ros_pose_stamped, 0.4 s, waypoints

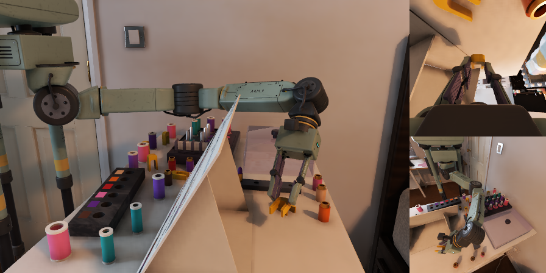R 830 -149 80, -24 -63 -73, 91 -40 5, 28. Base. Camera 775 -753 377, -17 94 -28, 98 18 -1
pose: {position: {x: 0.8302, y: -0.1487, z: 0.0799}, orientation: {x: 0.785, y: 0.500, z: -0.293, w: 0.218}}
gripper: {position: 0.0280}
base: {forward: 0.0000, left: 0.0000, turn_left: 0.000}

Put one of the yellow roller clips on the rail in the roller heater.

pose: {position: {x: 0.8143, y: -0.0858, z: 0.1733}, orientation: {x: 0.875, y: 0.403, z: -0.120, w: 0.237}}
gripper: {position: 0.0186}
base: {forward: -0.0002, left: 0.0001, turn_left: 0.000}
